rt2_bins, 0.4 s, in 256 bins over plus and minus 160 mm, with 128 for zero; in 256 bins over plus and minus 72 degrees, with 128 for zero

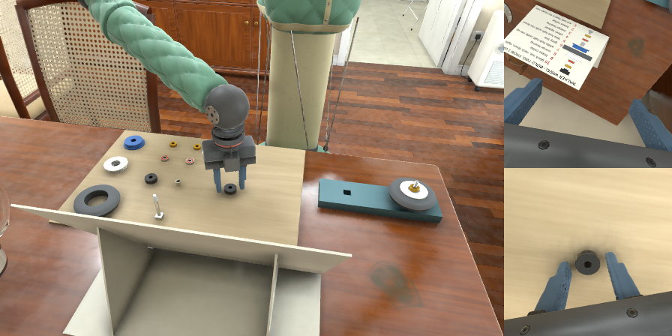R 824 -211 32, 0 0 -100, -28 96 0, 44. L 934 74 512, 30 -33 -90, 5 94 -33, 110. Camera 1414 -126 578, -77 -5 -64, -7 100 1

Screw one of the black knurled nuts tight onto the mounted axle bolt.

0 128 128 122 128 128 128 153 128 128 128 128 128 128 0
